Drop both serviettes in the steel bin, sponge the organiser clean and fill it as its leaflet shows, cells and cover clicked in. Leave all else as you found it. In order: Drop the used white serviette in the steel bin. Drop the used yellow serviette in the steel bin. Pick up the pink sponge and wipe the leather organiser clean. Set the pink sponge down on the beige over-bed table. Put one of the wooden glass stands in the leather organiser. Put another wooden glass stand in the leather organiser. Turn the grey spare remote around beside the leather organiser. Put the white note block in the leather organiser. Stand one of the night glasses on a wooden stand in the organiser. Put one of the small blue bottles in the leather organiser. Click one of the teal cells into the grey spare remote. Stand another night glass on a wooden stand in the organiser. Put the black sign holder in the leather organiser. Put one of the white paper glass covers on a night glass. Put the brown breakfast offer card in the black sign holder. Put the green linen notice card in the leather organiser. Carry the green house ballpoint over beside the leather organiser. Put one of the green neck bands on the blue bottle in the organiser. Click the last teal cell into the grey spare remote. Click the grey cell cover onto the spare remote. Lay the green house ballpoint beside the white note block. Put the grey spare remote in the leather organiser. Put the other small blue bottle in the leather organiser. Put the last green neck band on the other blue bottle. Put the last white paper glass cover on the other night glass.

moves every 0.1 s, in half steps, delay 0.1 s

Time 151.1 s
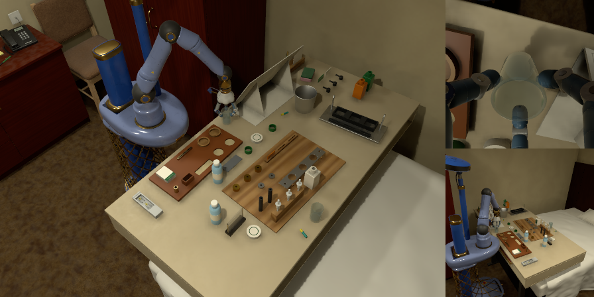C548 R487851623500600500584500554044t500468646i526515646m475514646e432728620

R500488500
R495480493
R489472485500498500500
R479464472500496500500
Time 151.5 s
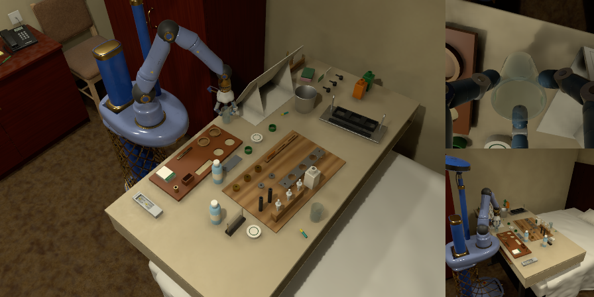C548 R486848622500600500584500554044t500468646i526515646m475514646e430727620

R468460457500496500500
R454464439501494502500
R447472429501494502500
R451484432501494502500
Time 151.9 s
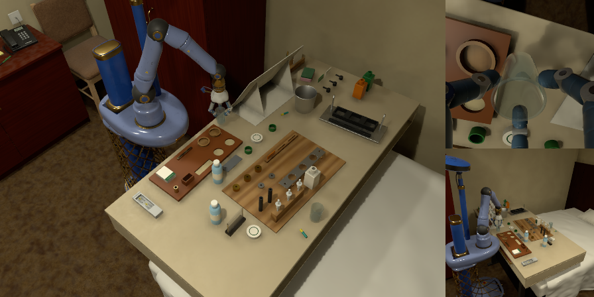C548 R478840612500600501582500557044t500468646i526515646m475514646e421722615

R458492444499494503500
R469498459499496503500
R480500474
R490500487
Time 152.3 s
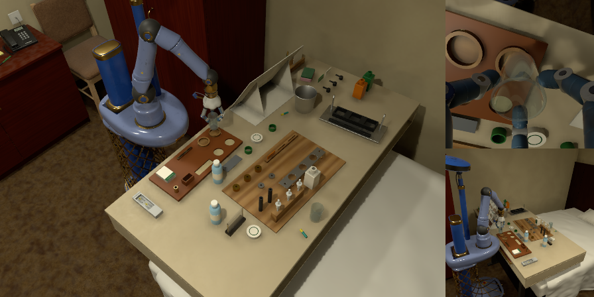C548 R470839601499600501580500560044t500468646i526515646m475514646e413720610

hold
hold
hold
R505506498
R509512496
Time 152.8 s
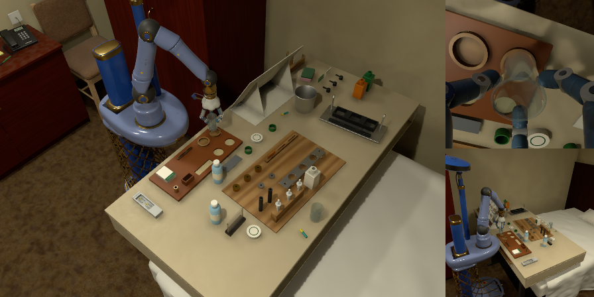C548 R469839600499600501580500560044t500468646i526515646m475514646e413719610

R511514495497498499500
R509514496
R504512498
R502508499
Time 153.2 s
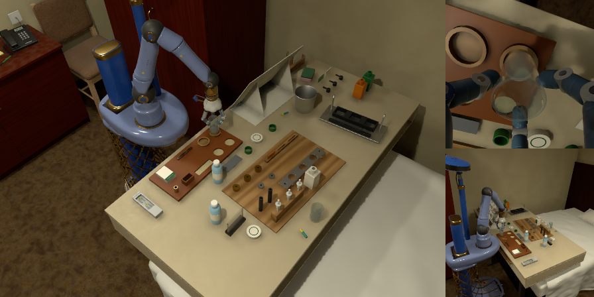C548 R471842599499600500579501561044t500468646i526515646m475514646e417721610

R499504498t500515495m517488492
hold
hold
hold
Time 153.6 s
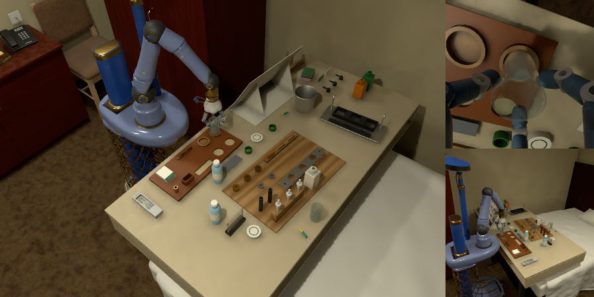C548 R471843599499600500579501561044t500468646i526515646m475514646e418721610

R500500500
R500504500
R500508500
R500510500
R500510500
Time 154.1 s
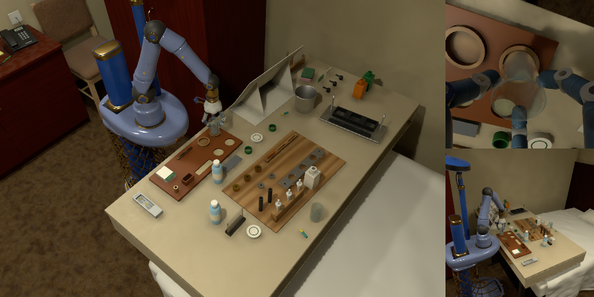C548 R471844599499600500579501561044t500468646i526515646m475514646e418721610

R498510501
R498510501
R500508500
R500506500
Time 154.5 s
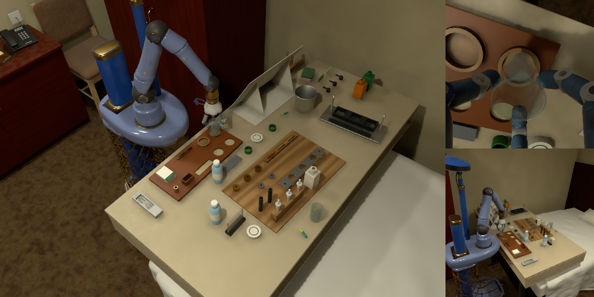C548 R471847599499600500579501561044t500468646i526515646m475514646e420722610

Ri483489493
R500498500
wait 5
Rt500508498i491494497m509494497
Rt500501500i499500500m501500500
Rt500499500i501500500m499500500
Rt500498500i501501500m499501500
Rt500498500i501501500m499501500
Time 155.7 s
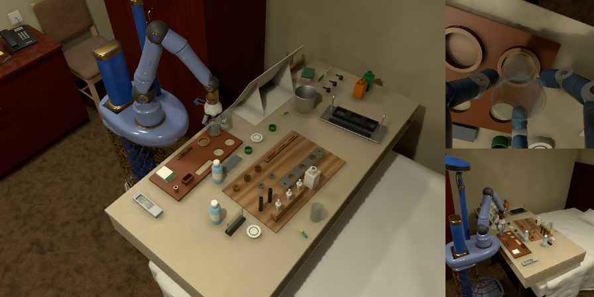C548 R471847599499600500579501561049t500466646i528516646m473515647e421722610

Rt500498500i502501500m498501500
Rt500494500i506503500m492504500
Rt500495500
hold
Rm498502500
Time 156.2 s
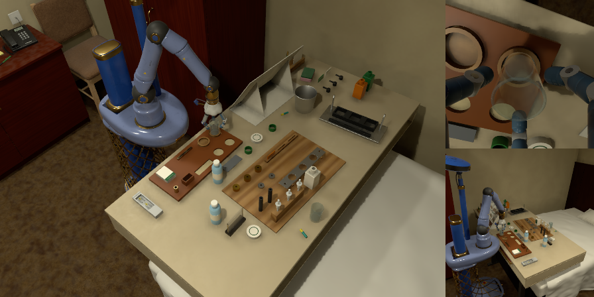C548 R471847599499600500579501561061t500461646i533519646m467519647e421722610

Ri501501500
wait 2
R500496500
R499488498
R499476498
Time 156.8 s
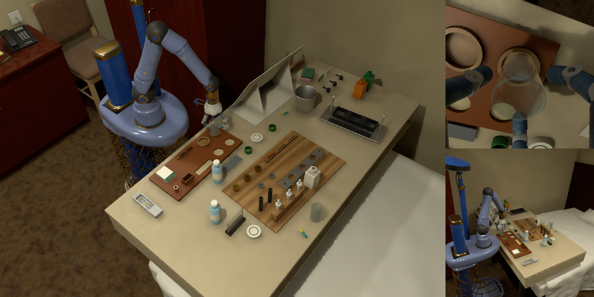C548 R471847599499600500579501561063t500460646i534520646m466520647e420722610

R500466496500502500500t500499500i501500500m499500500
R501462487498506501500
R501460473498512501500
R501466458497520499500
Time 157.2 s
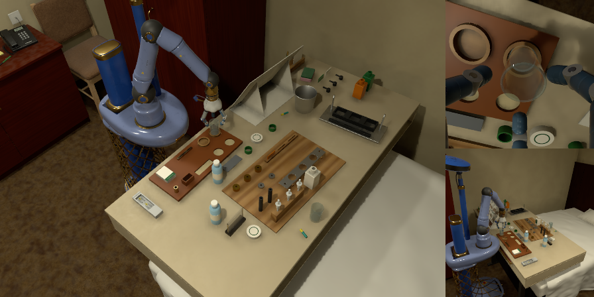C548 R472839597499600499581501558064t500459646i535520646m465520647e415720609

R503472442497526497500
R504476424497534497500
R504478409497542497500
R505476395496548495500
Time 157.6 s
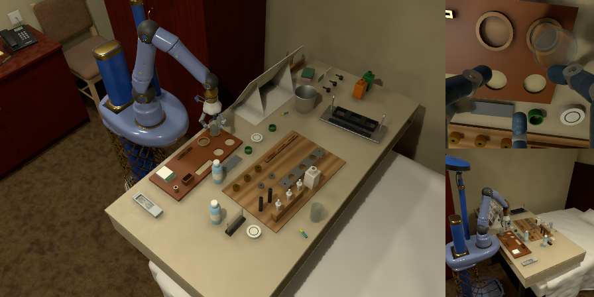C548 R472833583501600497592500539065t500459646i535520646m465520647e412719607

R503476387493552494500
R503476383495554493500
R506478379494556492500
R506480378494556492500
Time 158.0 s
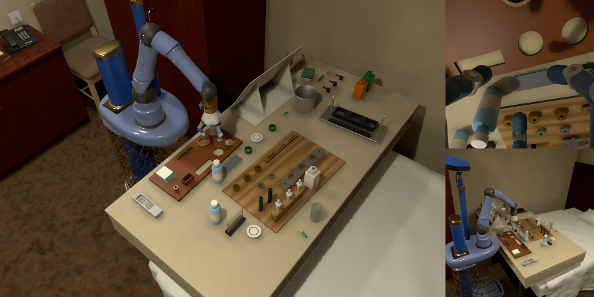C548 R473828559503600494600497501065t500459646i535520646m465520647e415720603

R505482376494556492500
R505486376495556489500
R506490378495556489500
R507492375497556488500e549532457
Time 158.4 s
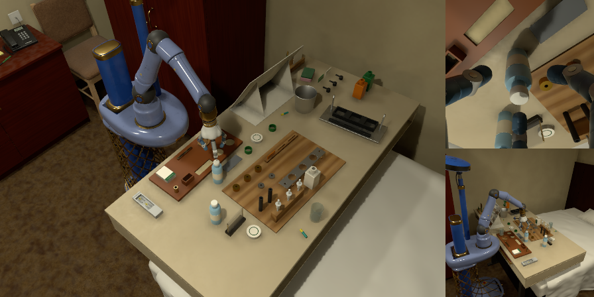C548 R474825532506599489591490461065t500459646i535520646m465520647e423724596

R507496375496556486500e549538452
R506500373496558486500
R504502374498558486500
R506504378498556486500
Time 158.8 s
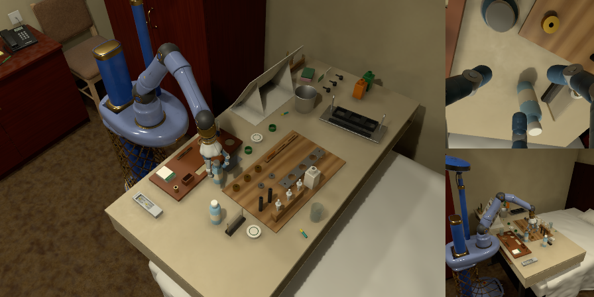C548 R475824505509598485565483426065t500459646i535520646m465520647e433733585

R505508380497554484500
R505510391498548486500
R505510406499540487500
R504508435498530490500
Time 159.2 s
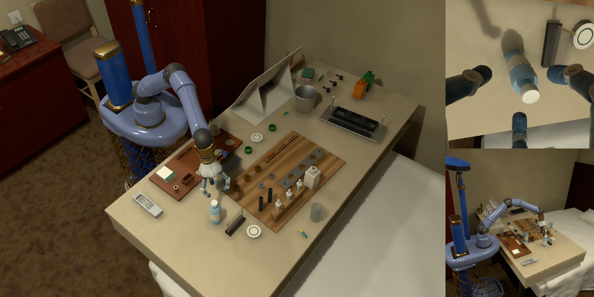C548 R475825480511597481532478408065t500459646i535520646m465520647e439746569

R504504459499520492500
R503502481
hold
hold
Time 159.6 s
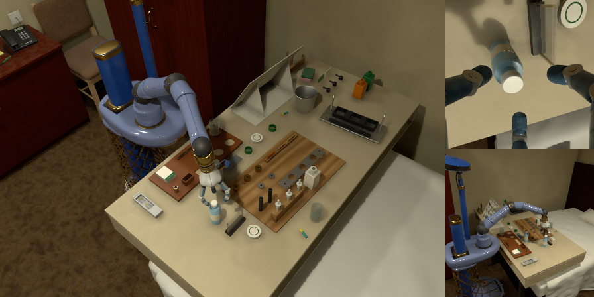C548 R475826472513597479519477405065t500459646i535520646m465520647e440753561

hold
hold
R497506499
R494516496
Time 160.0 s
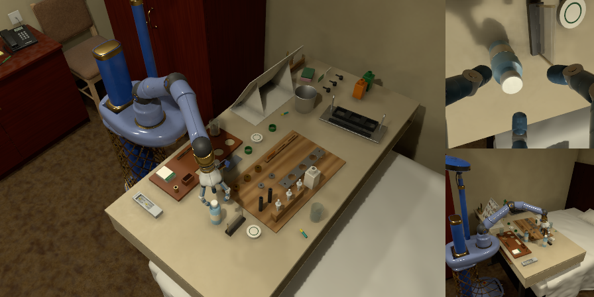C548 R476826472513597478519476405065t500459646i535520646m465520647e440752561

R491532495
R491546495
R495554498497500499500
R496558500
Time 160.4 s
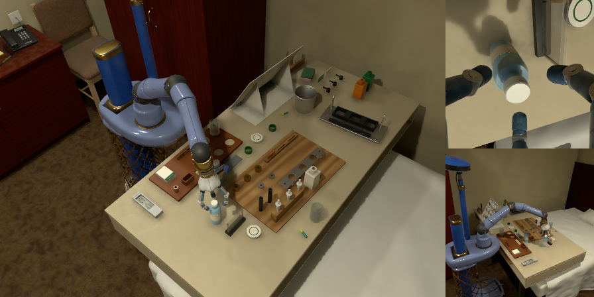C548 R474834471513597478519476405065t500459646i535520646m465520647e440754560

R498552501
R500542500
R500530500
R500516500
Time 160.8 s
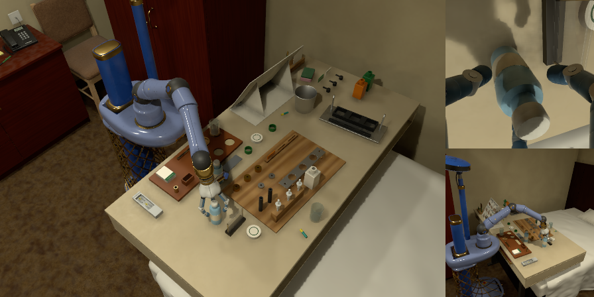C548 R474845471514597478519475405065t500459646i535520646m465520647e441757559

hold
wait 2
Rt500505500i496498500m505498500
hold
Rt500505500i496498500m505498500
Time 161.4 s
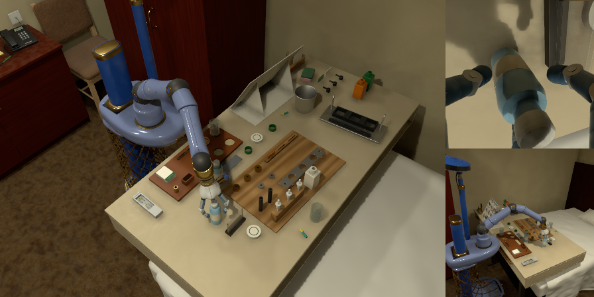C548 R474846471514596478519475405063t500460646i535520646m466520647e442758558

Rt500505500i496498500m504497500
Rt500505500i496498500m504497500
Rt500505500i496498500m504497500
Rt500502500i496498500m504497500
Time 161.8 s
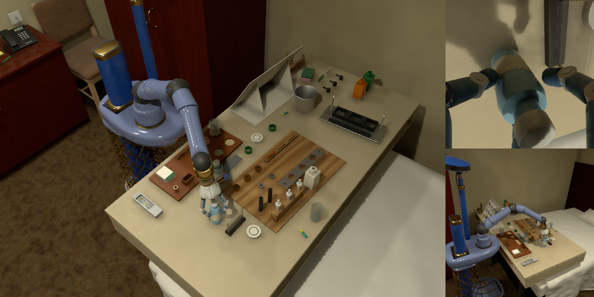C548 R474846471514596477519475405051t500467647i530517646m472516647e442758558

Rt500499500i496498500m505497500
Ri496498500m500500499
Rt500505499i495497499m506497498
Rt500514496i485491494m516491493
Rt500522492i476486487m526485487
Rt500522491i473485485m528484485
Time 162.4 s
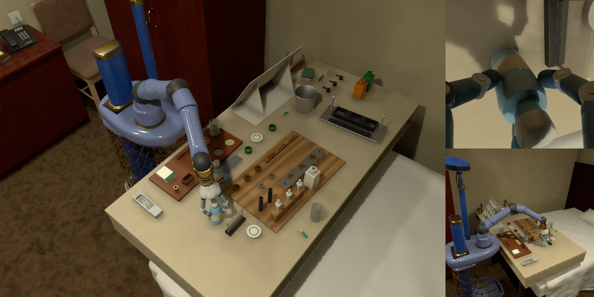C548 R474846471514596478519475405044t500469647i526515647m474515646e442758558

hold
Ri474486486
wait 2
R499494498
R498486501
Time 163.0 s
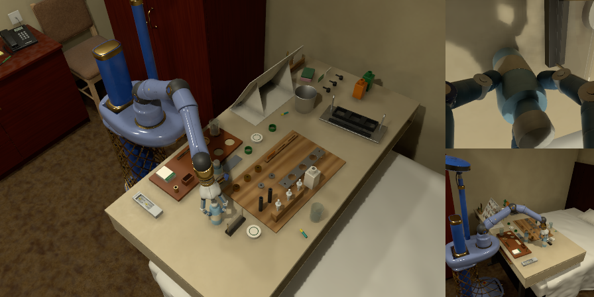C548 R474846471513597478519475405042t500470646i525514646m475514646e442758558

R500472511500498500500
R504460524501494502500e500474524
R506444543501488502500e497458538
R507434562503482501500e491444550
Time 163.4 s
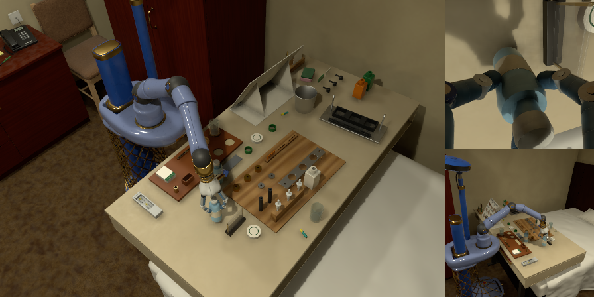C548 R474841474514597478521475405042t500470646i525514646m475514646e441754561

R511426580503476501500
R511424591503474503500
R513422599503472503500
R513424599503470503500
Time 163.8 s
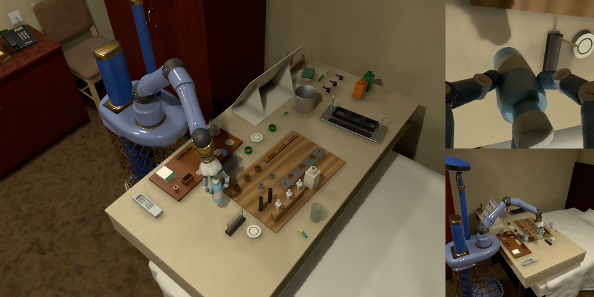C548 R476826490516597481536477410042t500470646i525514646m475514646e438741574

R515428598503470503500
R514436603503470503500
R514450607503468503500
R515466614503466501500
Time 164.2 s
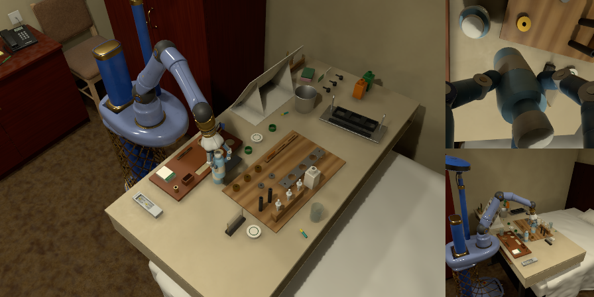C548 R479811511518597486555478420042t500470646i525514646m475514646e429729588

R515492615503466501500
R515516615503466501500
R516536613503468501500i475486487m527486486
R514548607502468499500
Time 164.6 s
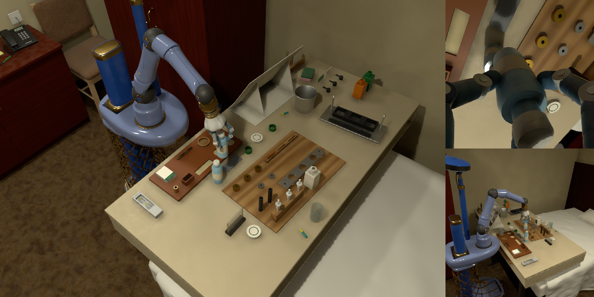C548 R483809535521597492573479436042t500470646i525514646m475514646e418722598

R514556607504468498500
R513562605504470498500
R514564603501470497500
R513560599501470497500
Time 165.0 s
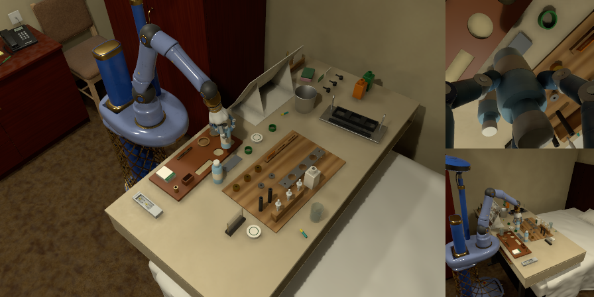C548 R487822559523597498586479454042t500470646i525514646m475514646e415720602

R511554589501474497500
R509546577501478497500
R506532554501484497500
R502520534501490497500
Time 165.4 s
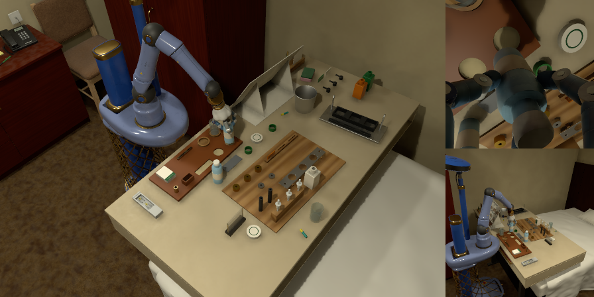C548 R489834578524597502593477472042t500470646i525514646m475514646e418721604

R501508517
hold
hold
hold
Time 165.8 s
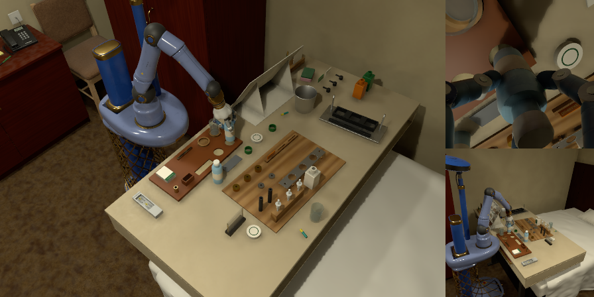C548 R490837583525597504594476476042t500470646i525514646m475514646e419721605

R499504498499500503500
R499510498498500505500
R499514498498500505500
R499514498497500503500e517508508
R499510498499500503500
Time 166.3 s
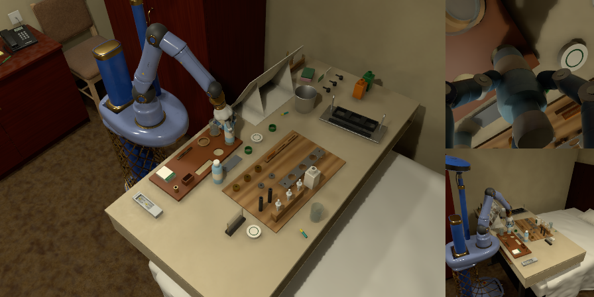C548 R490839583523597503595479476042t500470646i525514646m475514646e421722605

R500508500
R499504498
hold
hold
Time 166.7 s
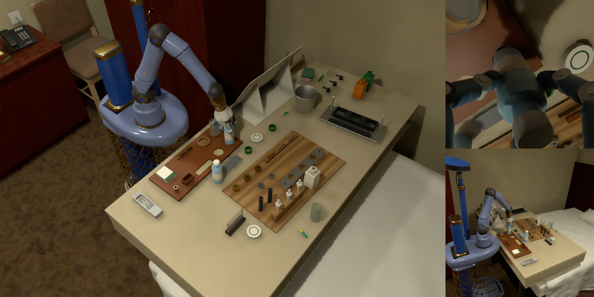C548 R490841582521598502595480476042t500470646i525514646m475514646e423723606

hold
R500502500
R500508500
R500510500
R500510500
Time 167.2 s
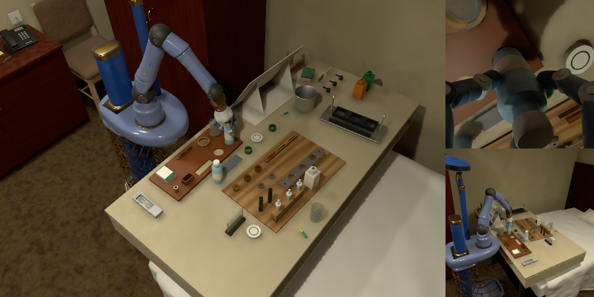C548 R490842582521598502595480476042t500470646i525514646m475514646e424723606

R500508500
R498508501
hold
R500498500
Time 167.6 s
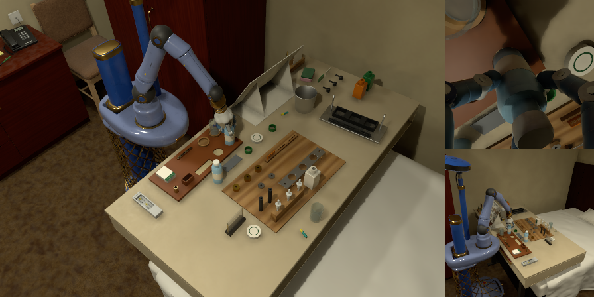C548 R490844582522598502595480476042t500470646i525514646m475514646e425724605

hold
Rt500522491i475487488
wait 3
Rt500519492i478489490m524487488
Rt500508497i490495497m510494496
Rt500499500i500500501m500500501
Rt500499500i501500500m499501500
Rt500499500i501501500m499501500
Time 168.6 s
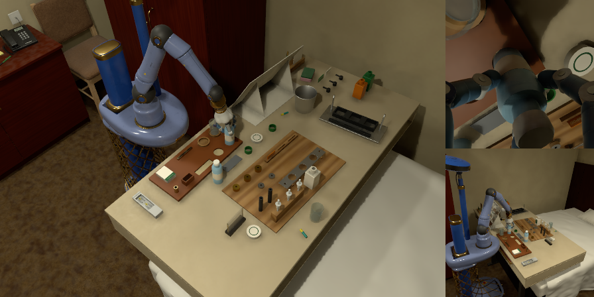C548 R490844582522598502595480476045t500469646i526515647m474515647e425724605

Rt500499499i501501499m499501499
Rt500496500i504502500m496502500
Rt500492500i507504500m493504500
Rt500494500i506503500
Rt500497500
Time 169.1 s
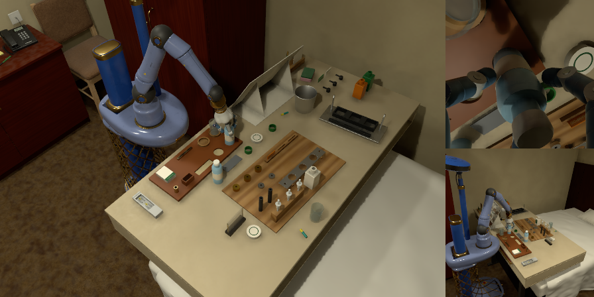C548 R490844582522598502595480476057t500462646i531518646m469518646e425724605

hold
hold
R498496501
R498488501
R500476500
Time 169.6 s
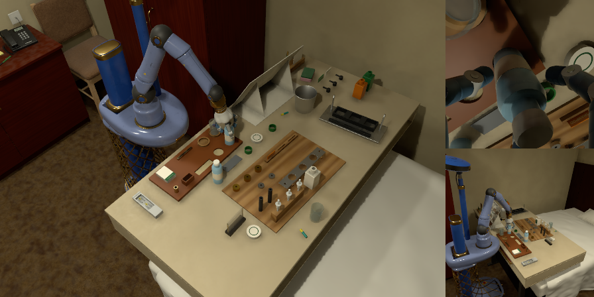C548 R490843582521598502595480476062t500461646i534519646m466520646e425724605

R500466500
R499458498
R499452498
R500450496498500501500
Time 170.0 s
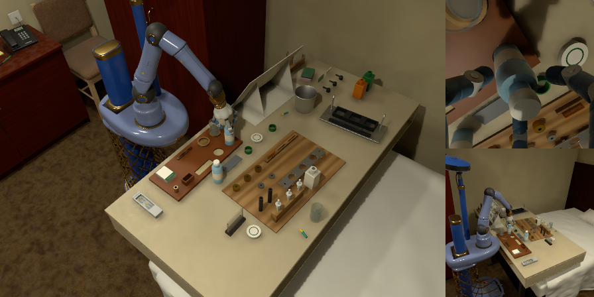C548 R490835582522598502595479476062t500461646i534519646m466520646e420722606

R501450487496498500500i499500500m501499500
R503452466491498500500i500500501m500499500
R504454444487496499500
R505458417482496499500
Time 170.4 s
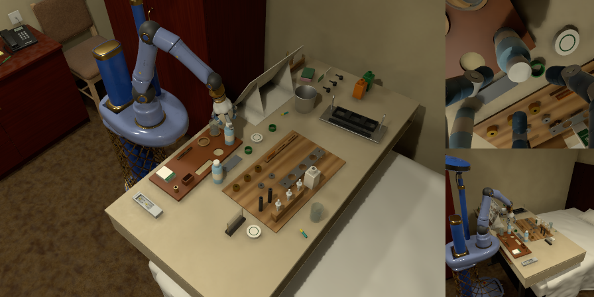C548 R490825577522597498595478478061t500461646i534519647m467519646e414720607

R506464399478496499500
R506470388473494499500i500500499
R505476382471494498500
R505482382469494498500
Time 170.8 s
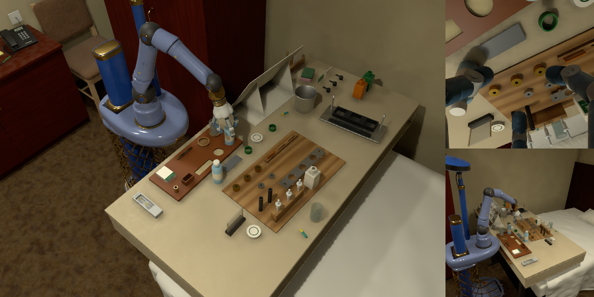C548 R491817555523596483596474486061t500461646i533519647m466519646e414720604

R507488377470494500500
R508496379470494500500
R506502379471494499500
R506506393473496499500
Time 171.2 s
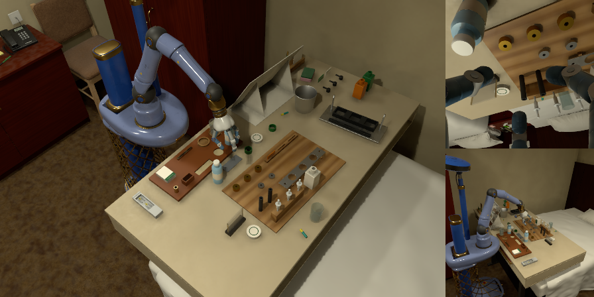C548 R492815529524590465596473496061t500461646i534519646m466519646e421723600

R504510409476496500500
R504510435482496499500
R504506459488498498500
R501504482
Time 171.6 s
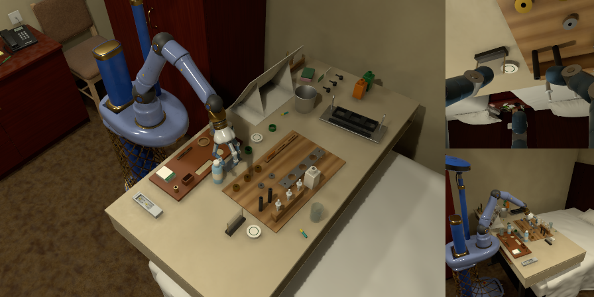C548 R493816511525585453596473503061t500461646i534519646m466519646e428727595

hold
hold
R500500500
hold
B499499502
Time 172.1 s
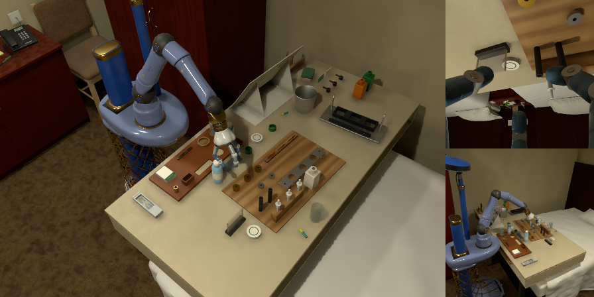C548 R493817510526584452596473503061t500461646i534519646m466519646e429727594

B497497505
B495494508
B493491512
B490489516
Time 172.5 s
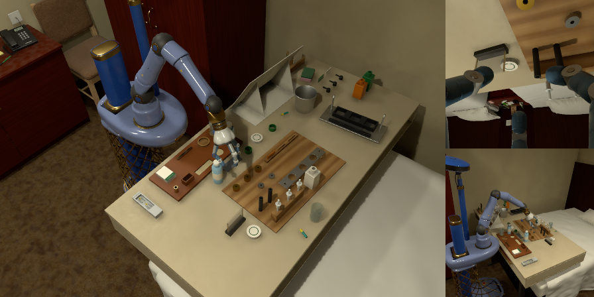C548 R493817512527584452596473505061t500461646i534519646m466519646e427727595

B488487520
B486484523
B484481526
R499500498 B482479530
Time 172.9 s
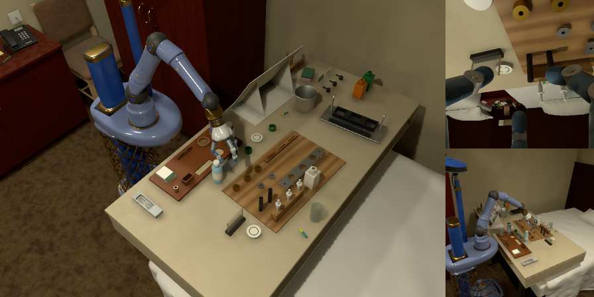C548 R491817518529584454596473511061t500461646i534519646m466519646e421727596

B481477533
B479475536
B477473539
B475471541
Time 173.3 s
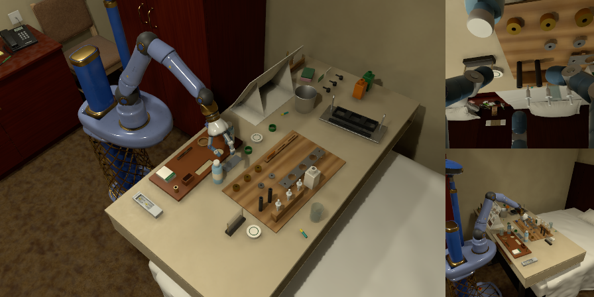C548 R488817527534584457594473521061t500461646i534519646m466519646e411727598

B473468545
B472466547
B472465549
B470464551
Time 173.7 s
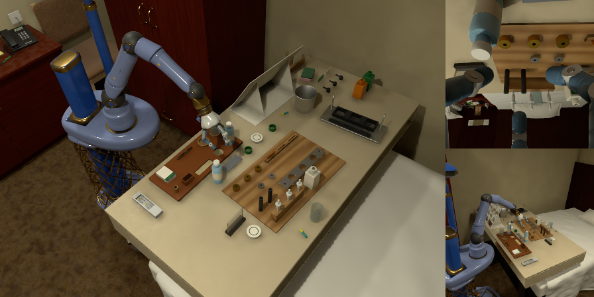C548 R481817540539584462590473533061t500461646i534519646m466519646e396727600

B469463553
B468460555
B467459557
B466459558
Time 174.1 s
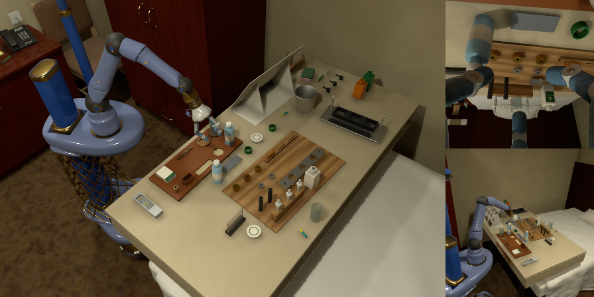C548 R472817553545584469584473547061t500461646i534519646m466519646e378727599

B466458559
B465456561
B464455562
B464456562
